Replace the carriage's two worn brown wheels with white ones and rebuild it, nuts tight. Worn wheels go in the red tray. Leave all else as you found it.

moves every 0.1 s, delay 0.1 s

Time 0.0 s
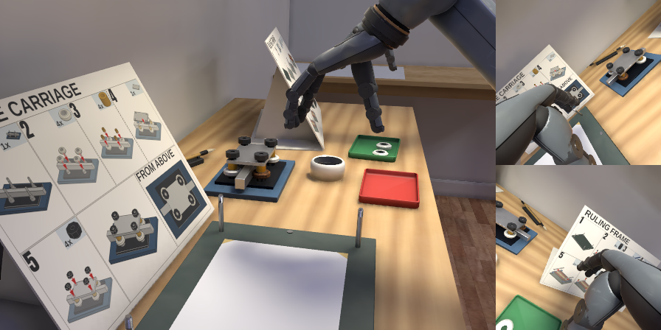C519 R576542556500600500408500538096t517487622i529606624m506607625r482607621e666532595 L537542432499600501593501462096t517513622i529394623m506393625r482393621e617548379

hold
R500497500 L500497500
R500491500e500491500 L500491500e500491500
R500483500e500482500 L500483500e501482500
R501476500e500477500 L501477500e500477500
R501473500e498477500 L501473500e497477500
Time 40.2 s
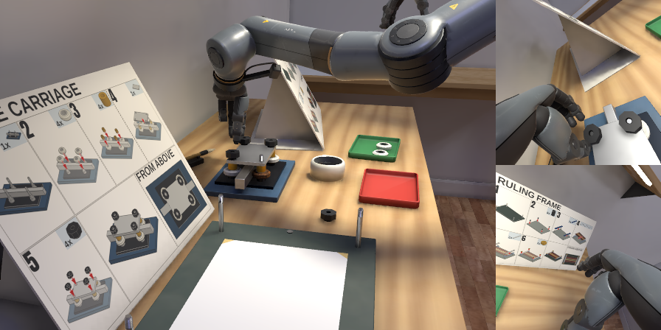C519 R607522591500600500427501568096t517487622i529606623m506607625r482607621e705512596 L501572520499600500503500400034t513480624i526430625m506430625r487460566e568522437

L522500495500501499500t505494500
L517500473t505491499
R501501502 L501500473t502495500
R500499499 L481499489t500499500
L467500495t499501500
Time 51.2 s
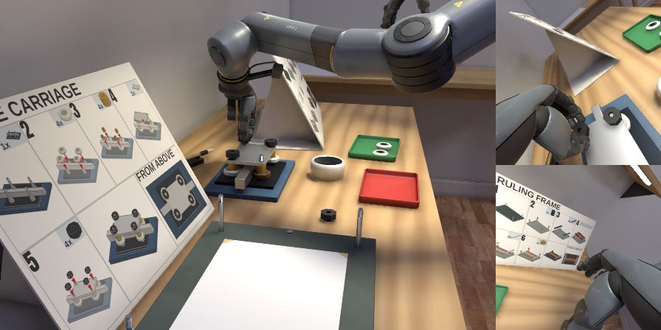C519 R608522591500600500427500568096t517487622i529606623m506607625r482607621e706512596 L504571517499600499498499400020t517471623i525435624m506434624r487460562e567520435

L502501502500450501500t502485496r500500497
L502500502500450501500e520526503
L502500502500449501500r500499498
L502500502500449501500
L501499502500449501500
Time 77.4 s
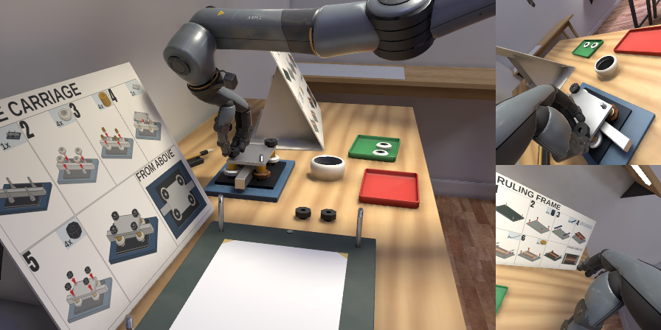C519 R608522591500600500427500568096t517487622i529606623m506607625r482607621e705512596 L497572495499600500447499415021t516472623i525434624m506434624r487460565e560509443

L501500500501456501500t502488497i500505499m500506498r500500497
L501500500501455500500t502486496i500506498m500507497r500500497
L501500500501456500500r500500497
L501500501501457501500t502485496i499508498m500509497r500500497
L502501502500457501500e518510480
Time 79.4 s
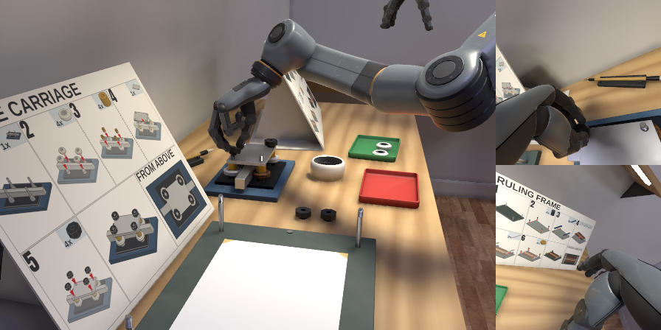C519 R608522591500600500427500568096t517487622i529606623m506607625r482607621e705512596 L498569495500600499598501521012t517466623i525438624m506438624r486457556e578532429

L526490487500528499500t500501500i500499500m500500501r500501501e513490454
L535493483500536500500r500501503e520484442
L539497481501539499500t500499500i500501500m500502500
L540500481500540499500t500499500i500501500r500501503
L540502482500540499500t500503501i500498501m500498500r500502507
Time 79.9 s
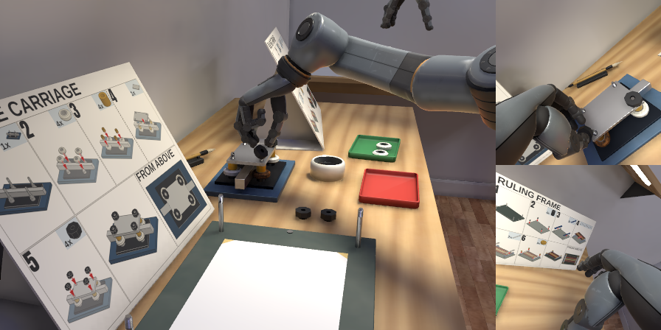C519 R608522591500600500427500568096t517487622i529606623m506607625r482607621e705512596 L513566487499600499594500465012t517467623i525438624m506438624r487458559e586525406

L540502482500540499500r500502507
L526501488501526499500
L509501495501510499500
L500501499r500500501
hold
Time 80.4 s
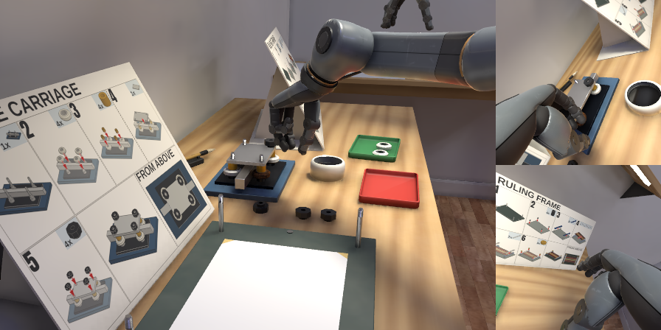C519 R608522591500600500427500568096t517487622i529606623m506607625r482607621e705512596 L527566481499600500568501426018t517470624i525436625m506436625r487460566e595512389

hold
hold
hold
hold
Lt500506501i501493501m500504497
Lt499519502i502479503m500516484
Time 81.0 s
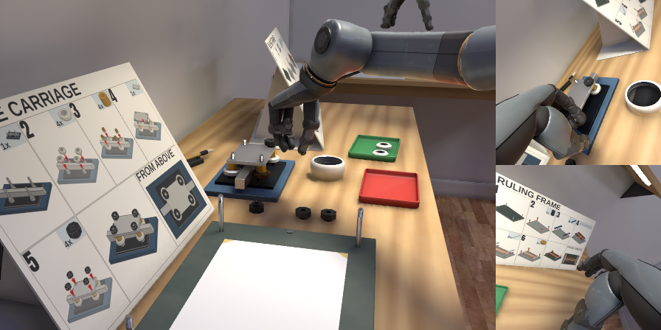C519 R608522591500600500427500568096t517487622i529606623m506607625r482607621e705512596 L527566481499600500568500426018t517470624i525435625m506436624r487460567e594512389

Lt500529501i503471501m500521466
Lt500535497i503471498m500514460
Lt500526496i502479496m500505471
Lm500501486
Lm500501494
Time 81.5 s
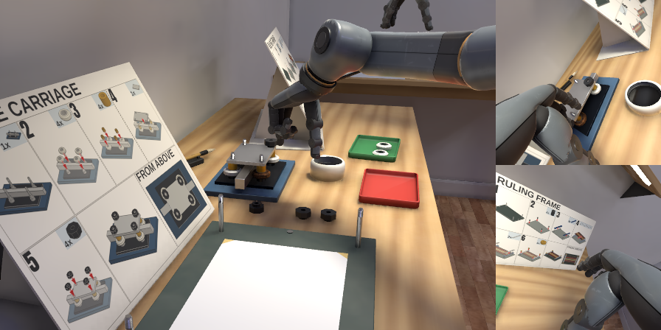C519 R608522591500600500427500568096t517487622i529606623m506607625r482607621e705512596 L527566481499600500568500426066t517509623i529398625m506457580r487460567e594512389

Lm500499496
Li500499500
Lm500499499
hold
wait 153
L494500492506488500500t500490502i499504501
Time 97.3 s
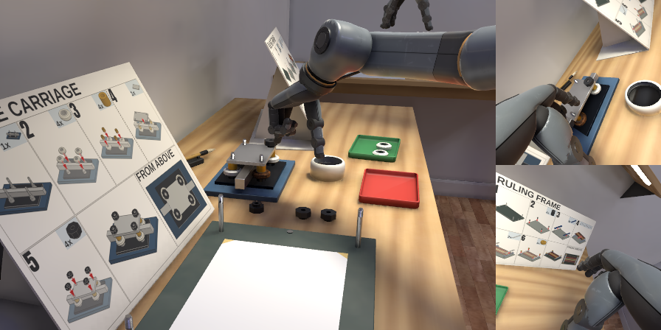C519 R608522591500600500427500568096t517487622i529606623m506607625r482607621e705512596 L527566481499600500568500426071t516513622i529395624m506456575r487460567e594512389

L489500484513476500500t500484502i499509502
L487501480515471500500t500483501i499511501
L487501481515471500500t500488500i499512500
L487502482515471500500t500490500i499510500
L487504483515471500500t500490500i499510500
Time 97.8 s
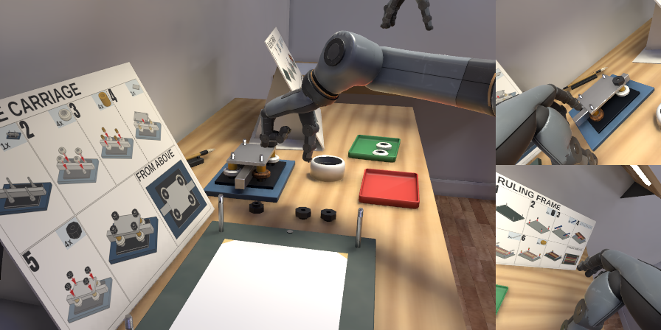C519 R608522591500600500427500568096t517487622i529606623m506607625r482607621e705512596 L521566474496598520591512460046t517495624i528407625m506456575r487460567e608524390

L487506484515471500500t500490500i499511500
L488509485515471500500t500495500i499510500
L490513487515471499500i499510500
L491516490515470499500i499505500
L492518494515470500500t500499500i500503500e523528549
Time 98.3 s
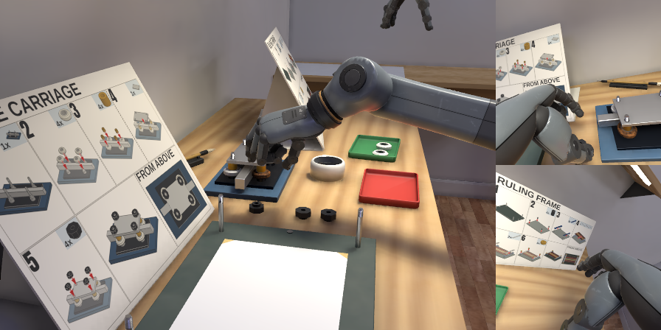C519 R608522591500600500427500568096t517487622i529606623m506607625r482607621e705512596 L513571465478588543596512523027t517484624i526425625m506456575r487460567e627546410

L495521497514471500500t500497500e518520543
L497522499514472500500t500498499i500504499e511512531
L498520500513474500500t500493499i499508498m500500498r500499498e505507520
L498513500508484500500t500499500i500499500m500501500r500499500e501503510
Li500497501m500500501
